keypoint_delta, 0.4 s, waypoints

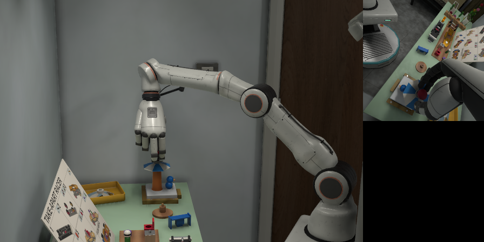R -82 647 1927, -2 94 33, 5 33 -94, 36, tips 21 37 177, 34 95 178, 9 95 178, -14 57 94, -30 56 84. Camera 1581, 0 26 96, 100 -1 0

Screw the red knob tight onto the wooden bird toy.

R499500500504505487500495513t501509500i500493500m500498500r500501500l500500499
